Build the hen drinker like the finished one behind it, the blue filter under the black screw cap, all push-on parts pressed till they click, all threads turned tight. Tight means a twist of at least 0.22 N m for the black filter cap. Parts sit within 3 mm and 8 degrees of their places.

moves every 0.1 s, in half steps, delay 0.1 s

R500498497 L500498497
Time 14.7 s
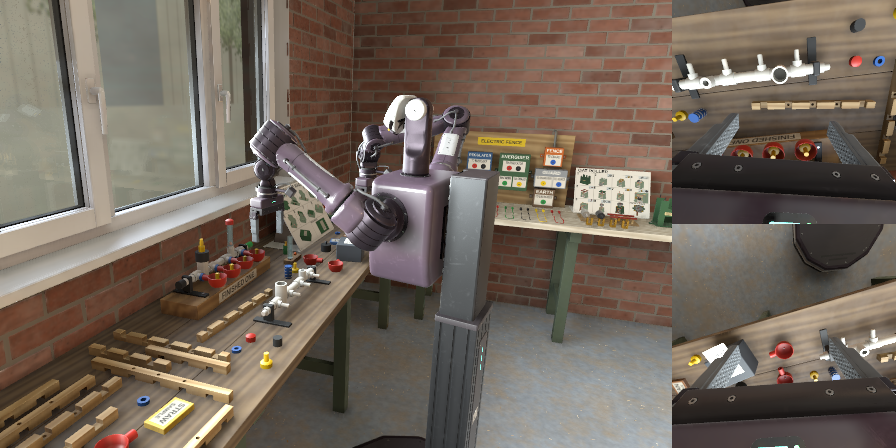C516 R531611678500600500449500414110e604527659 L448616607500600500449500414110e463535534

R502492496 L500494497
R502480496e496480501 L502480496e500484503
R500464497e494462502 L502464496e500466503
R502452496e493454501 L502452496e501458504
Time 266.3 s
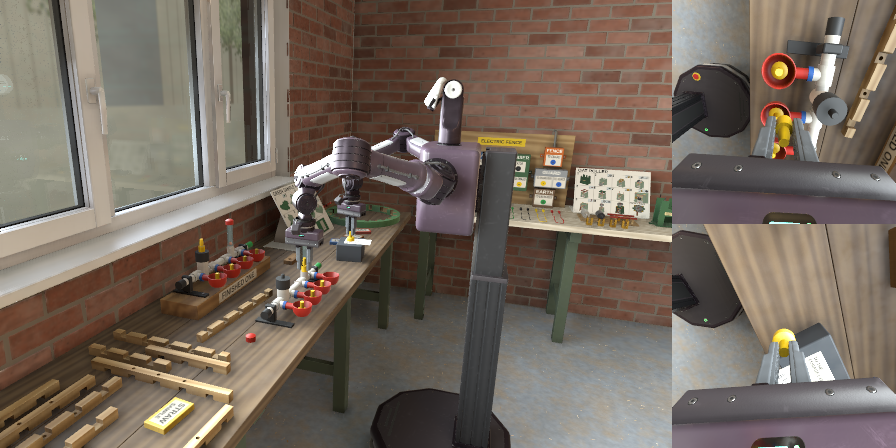C516 R518644712500600500417500556011e575551753 L475639600500600500405500532020e511543539

L422506518
L436518514
L461520509
L486512502
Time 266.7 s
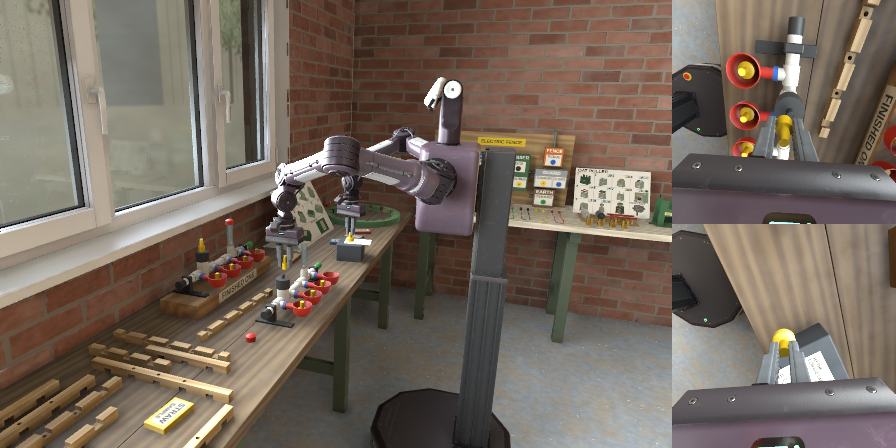C516 R518645713500600500417500556011e575551753 L460641604501600500405501532020e504544550

hold
L504498499
hold
hold
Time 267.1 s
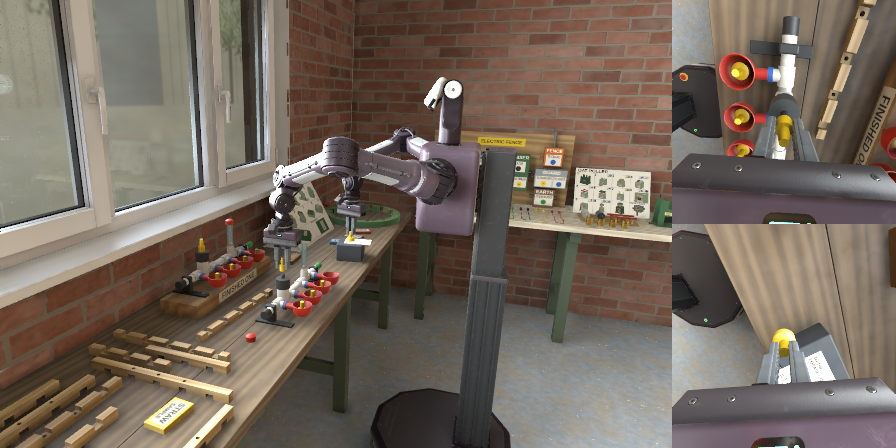C516 R518644712500600500417500556011e575551753 L459642604500600500405500532020e504544550

hold
L502510499
L502520499
L503520500
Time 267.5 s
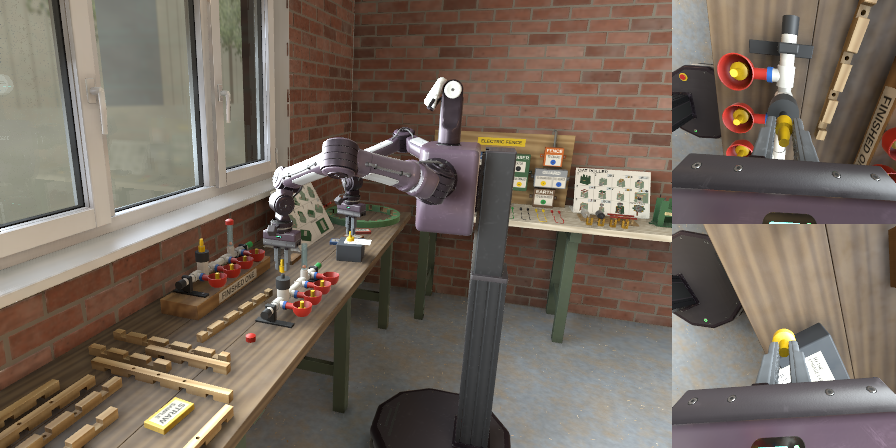C516 R518644713500600500417500556011e575551753 L459643604500600500405500532020e504545550

L503514500e492518506
L502508499e494518502
L500506500
hold
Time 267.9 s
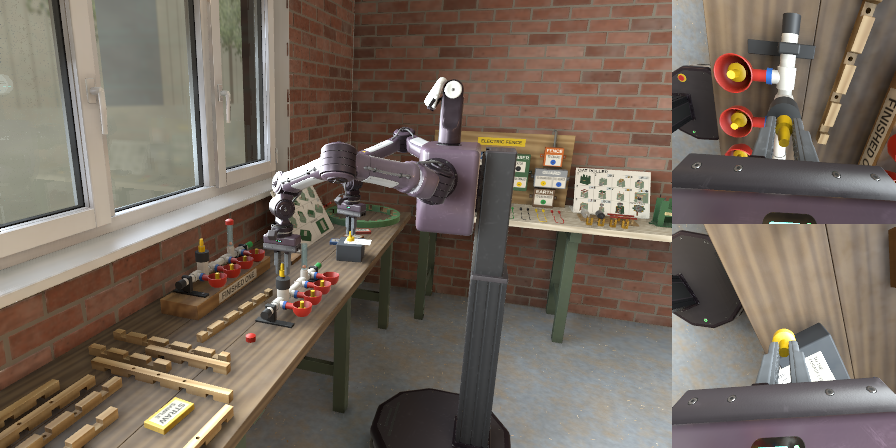C516 R518644712500600500417500556011e575551753 L459646604500600500405500532020e503548551

hold
hold
L501508502
L501516502
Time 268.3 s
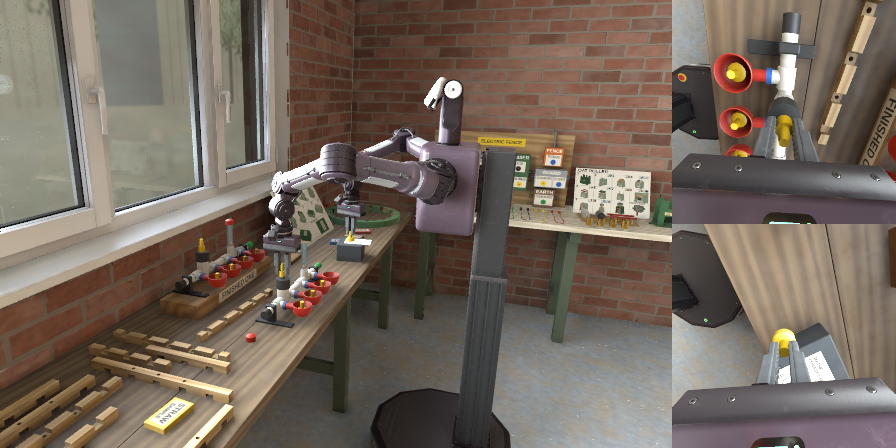C516 R518644712500600500417500556011e575551753 L459647604500600500405500532020e503548550

L501520502
L503520500
L502522499
hold
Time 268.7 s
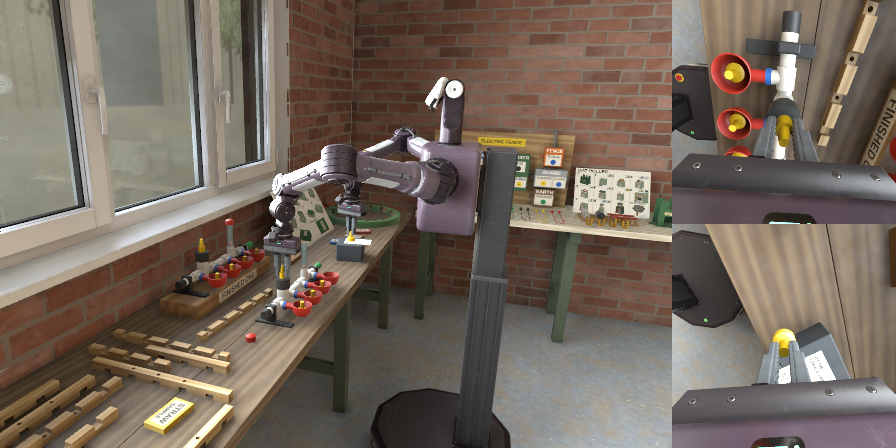C516 R518644712500600500417499556011e575551753 L459648604499600500405499532020e503549551

hold
hold
hold
hold
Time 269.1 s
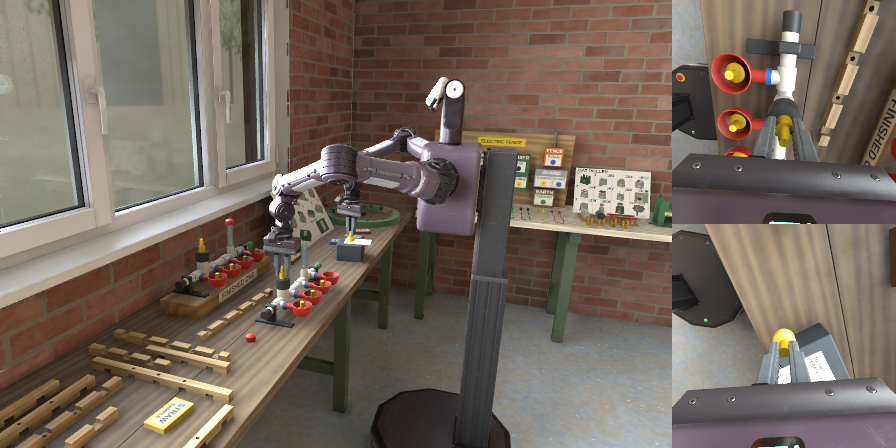C516 R518644712500600500417500556011e574551752 L459648604500600500405500532020e502549551

hold
hold
hold
hold
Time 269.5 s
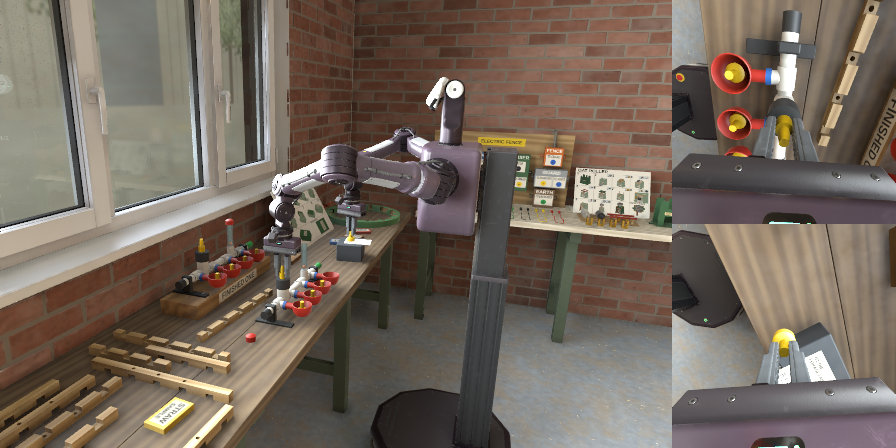C516 R518644712500600500417500556011e574551752 L459648604500600500405500532020e502549551

hold
hold
hold
hold
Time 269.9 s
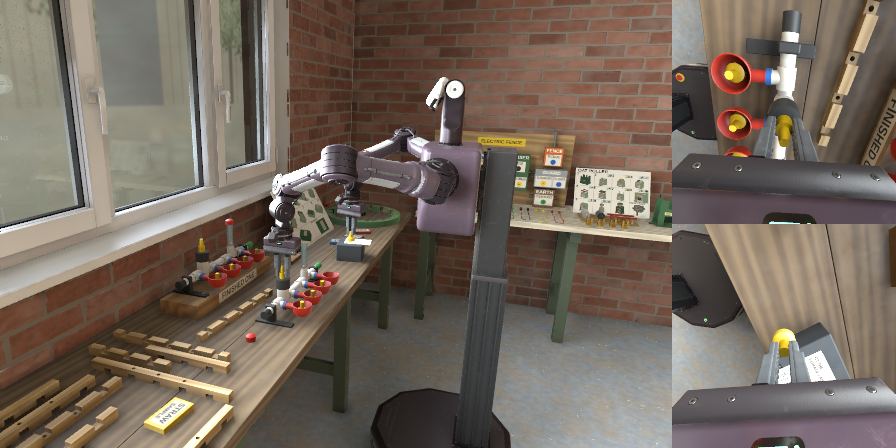C516 R518644713500600500417500556011e574551752 L459648604500600500405500532020e502549551

hold
hold
hold
hold
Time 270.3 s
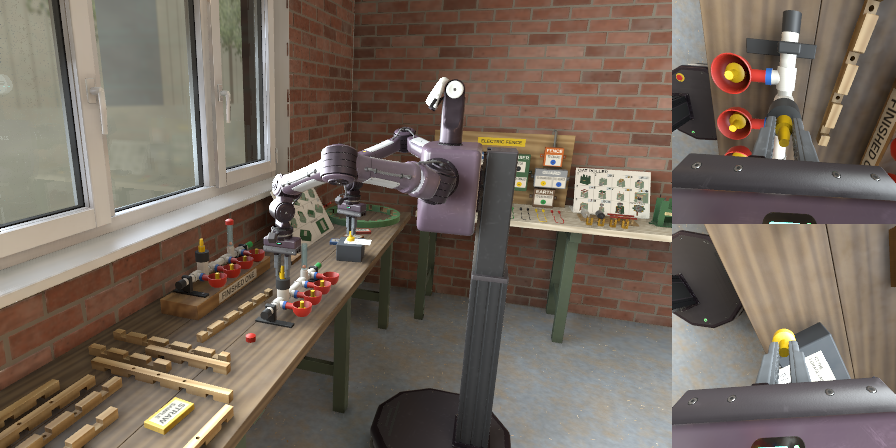C516 R518644713500600500417500556011e574551752 L459648604500600500405500532020e502549551

hold
hold
hold
hold
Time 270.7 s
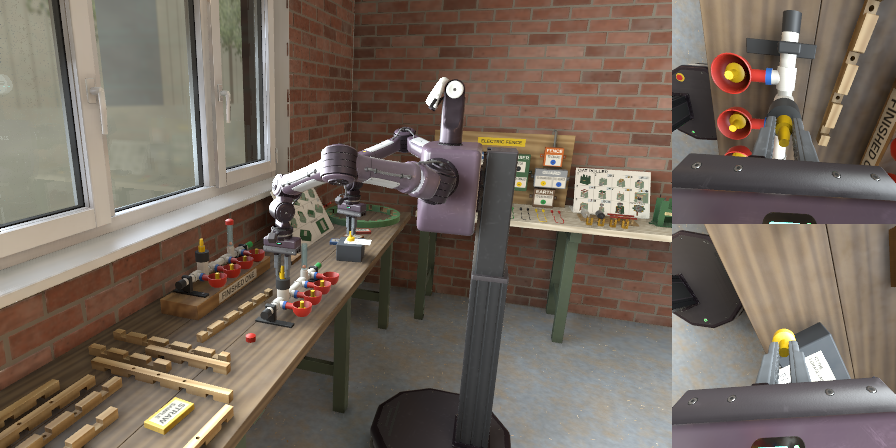C516 R518644713500600500417500556011e574551752 L459648604500600500405500532020e502549551

hold
hold
hold
hold
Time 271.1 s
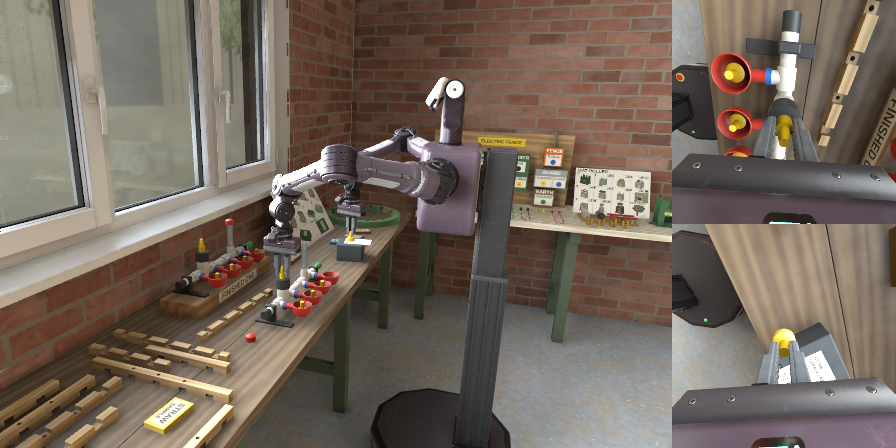C516 R518644713500600500417500556011e574551752 L459648604500600500405500532020e502549551

hold
hold
hold
hold
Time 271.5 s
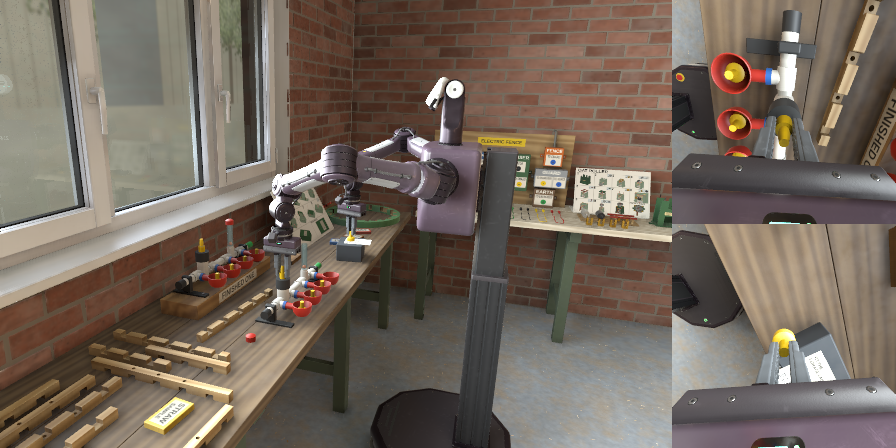C516 R518644713500600500417500556011e575551752 L459648604500600500405500532020e502549551

hold
L502510499
L502502499498500501518
hold
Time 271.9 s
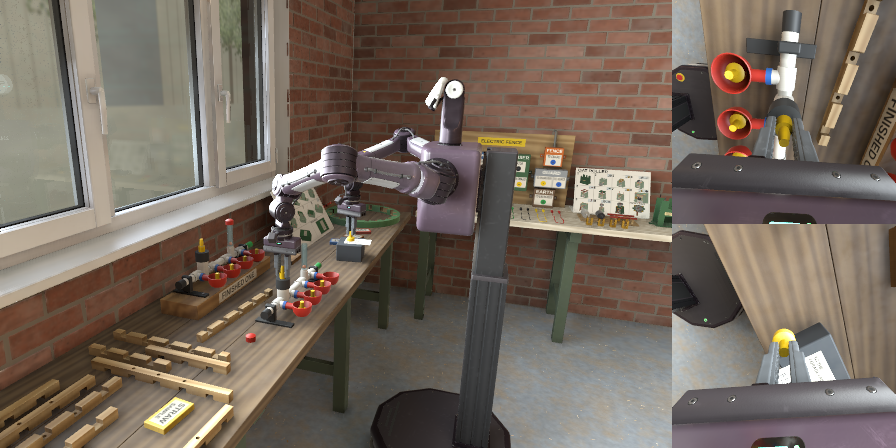C516 R518644713500600500417500556011e575551752 L459648604500600500405500533020e503549551

hold
L500500500500500500500
hold
hold
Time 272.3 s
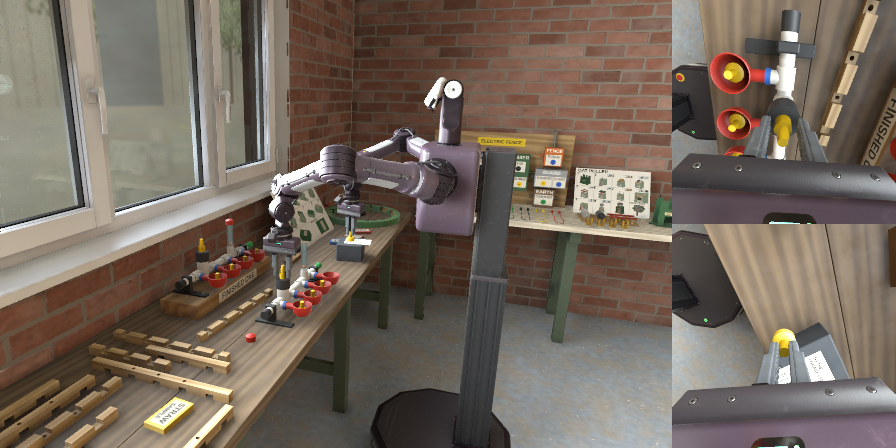C516 R518644713500600500417500556011e575551753 L459648604500600500405500533037e503549551

L504494499
L504466499
L501442492
L490464459
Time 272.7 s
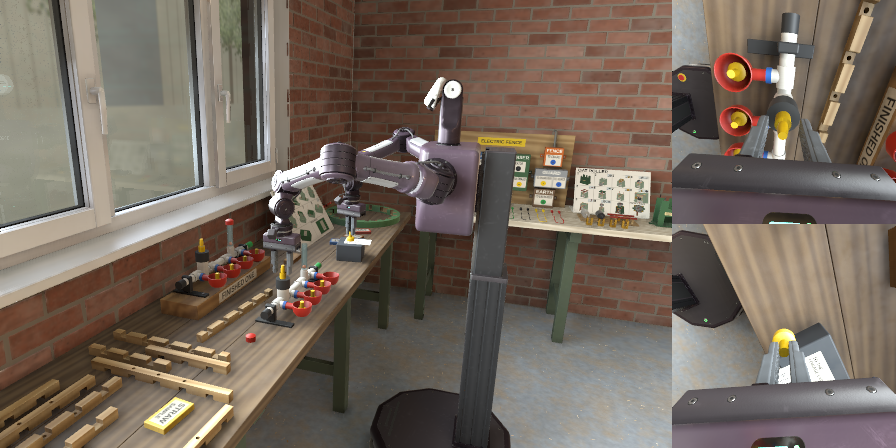C516 R518644713500600500417500556011e575551753 L459642603500600500405500533038e504547549

L476502424500500500512e512500474
L465532399e511510473
L460544390e510530468
L463554387e505546472
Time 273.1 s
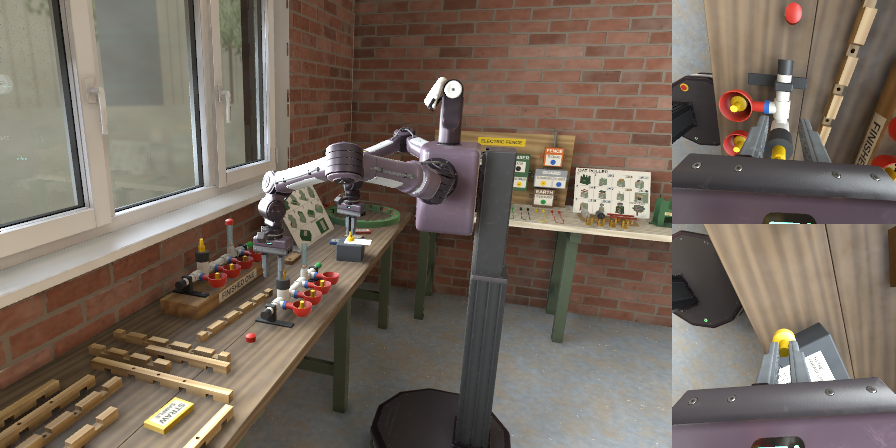C516 R518644713500600500417500556011e575551753 L453645586500600500405500533038e506547544

L464558392e502550480
L467556400e498546491
L471554412e494546499
L480542436e494540505
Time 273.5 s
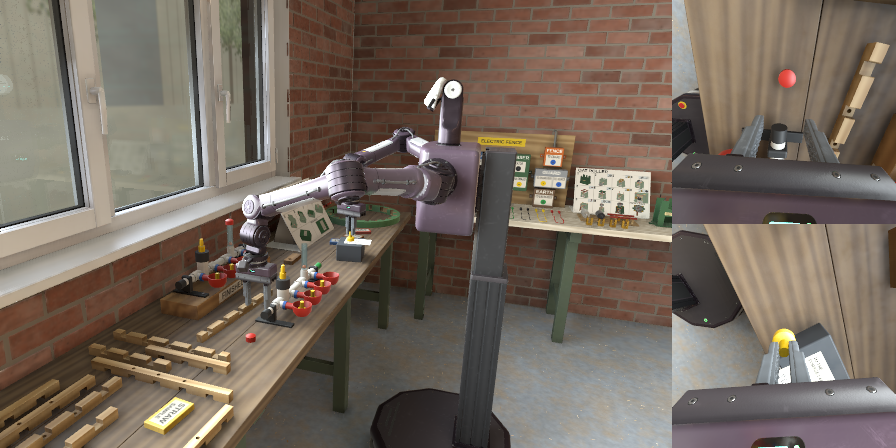C516 R518644712500600500417500556011e575551753 L444658563501600500405500533050e508557538

L490530459e492520509
L496512483498500501500e492508509
L500500497
hold
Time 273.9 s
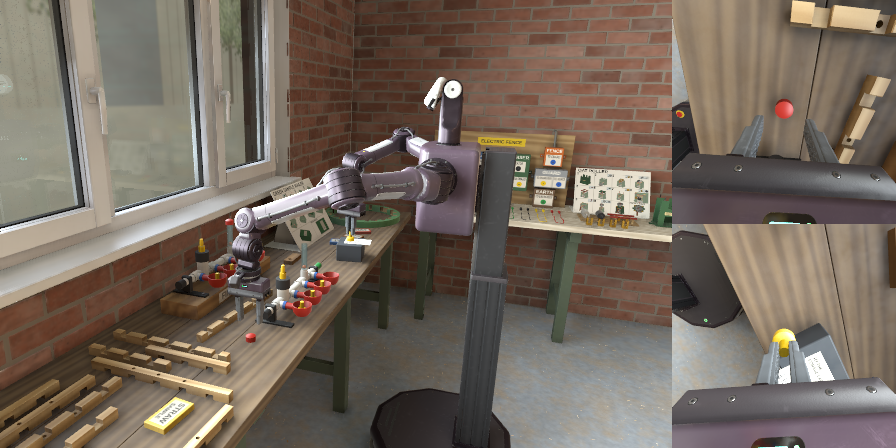C516 R518644712500600500417500556011e575551753 L441664555500600500405500533050e507562538

hold
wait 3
R503500503 L503496503
hold
hold
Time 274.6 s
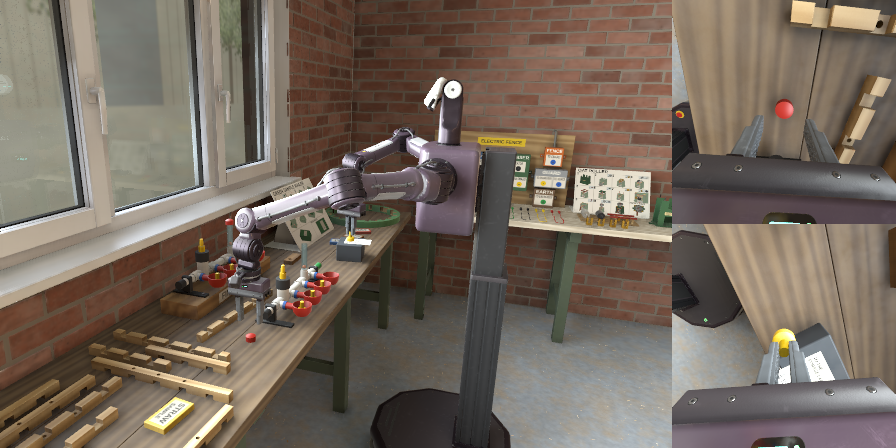C516 R518644713500600500417500556011e575551753 L441664555500600500405500533050e507562538

R503500500
hold
L504518502
L504550502
L503564500
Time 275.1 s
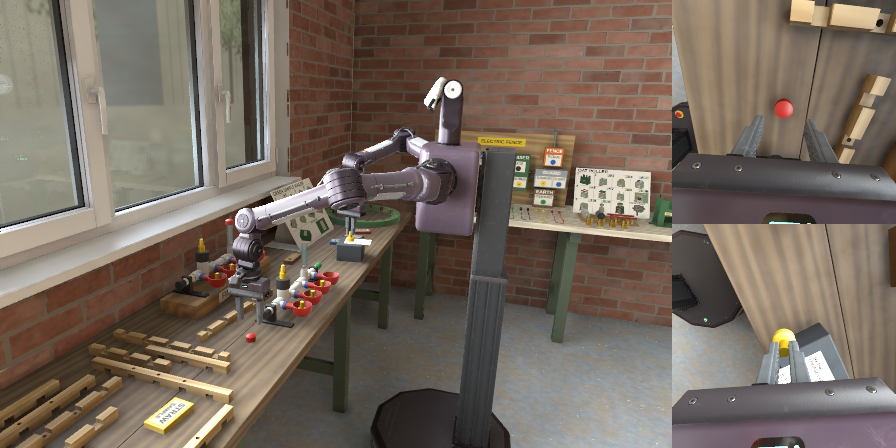C516 R518644713500600500417500556011e575551753 L441665556500600500405500533050e507563538

L500558500
L501538502500500500460
L503516500500500500460
L504502499498500501460
